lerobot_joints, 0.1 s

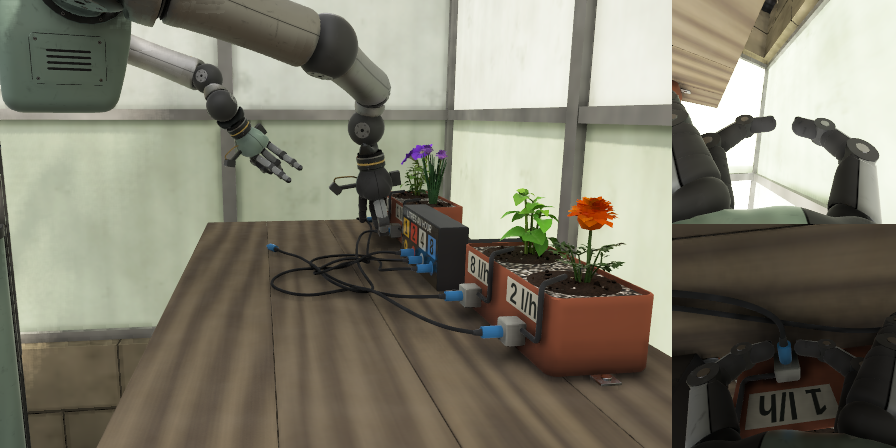R joints 76 3 -90 52 -72 -18 67, 652 -8 845, 18 2 -98, 35 93 8, 19, tips 0 -19 129, 23 102 130, 0 18 130, -23 102 129. L joints 95 76 -116 119 -39 -38 38, 566 399 943, 64 11 -76, -18 98 -1, 15, tips 0 17 129, 23 -103 129, 0 -15 131, -23 -103 129. Torso joints 774. Base. Camera -4 -1048 1099, 46 87 -19, 89 -46 0
{"right_j1.pos": 75.8, "right_j2.pos": 3.0, "right_j3.pos": -90.4, "right_j4.pos": 52.1, "right_j5.pos": -72.0, "right_j6.pos": -17.7, "right_j7.pos": 67.1, "right_grip.pos": 15, "right_thumb_x.pos": 0.0, "right_thumb_y.pos": -18.9, "right_thumb_z.pos": 129.2, "right_index_x.pos": 23.0, "right_index_y.pos": 101.5, "right_index_z.pos": 130.2, "right_middle_x.pos": 0.0, "right_middle_y.pos": 18.1, "right_middle_z.pos": 130.4, "right_ring_x.pos": -23.0, "right_ring_y.pos": 102.4, "right_ring_z.pos": 129.4, "left_j1.pos": 95.4, "left_j2.pos": 76.4, "left_j3.pos": -116.5, "left_j4.pos": 119.3, "left_j5.pos": -39.4, "left_j6.pos": -38.1, "left_j7.pos": 38.2, "left_grip.pos": 12, "left_thumb_x.pos": 0.0, "left_thumb_y.pos": 17.2, "left_thumb_z.pos": 128.9, "left_index_x.pos": 23.0, "left_index_y.pos": -103.1, "left_index_z.pos": 128.8, "left_middle_x.pos": 0.0, "left_middle_y.pos": -15.4, "left_middle_z.pos": 130.5, "left_ring_x.pos": -23.0, "left_ring_y.pos": -102.7, "left_ring_z.pos": 129.1, "t1.pos": 774.3, "forward.pos": 0.0, "left.pos": 0.0, "turn_left.pos": 0.0}

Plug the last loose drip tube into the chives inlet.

{"right_j1.pos": 76.2, "right_j2.pos": 3.8, "right_j3.pos": -89.6, "right_j4.pos": 54.9, "right_j5.pos": -73.4, "right_j6.pos": -18.5, "right_j7.pos": 69.4, "right_grip.pos": 13, "right_thumb_x.pos": 0.0, "right_thumb_y.pos": -17.7, "right_thumb_z.pos": 129.3, "right_index_x.pos": 23.0, "right_index_y.pos": 106.5, "right_index_z.pos": 124.2, "right_middle_x.pos": 0.0, "right_middle_y.pos": 15.8, "right_middle_z.pos": 130.4, "right_ring_x.pos": -23.0, "right_ring_y.pos": 102.4, "right_ring_z.pos": 129.5, "left_j1.pos": 95.4, "left_j2.pos": 76.5, "left_j3.pos": -116.5, "left_j4.pos": 119.3, "left_j5.pos": -39.4, "left_j6.pos": -38.2, "left_j7.pos": 38.2, "left_grip.pos": 12, "left_thumb_x.pos": 0.0, "left_thumb_y.pos": 17.1, "left_thumb_z.pos": 129.1, "left_index_x.pos": 23.0, "left_index_y.pos": -102.9, "left_index_z.pos": 128.9, "left_middle_x.pos": 0.0, "left_middle_y.pos": -15.1, "left_middle_z.pos": 130.3, "left_ring_x.pos": -23.0, "left_ring_y.pos": -102.7, "left_ring_z.pos": 129.2, "t1.pos": 774.3, "forward.pos": 0.1, "left.pos": 0.0, "turn_left.pos": 0.0}
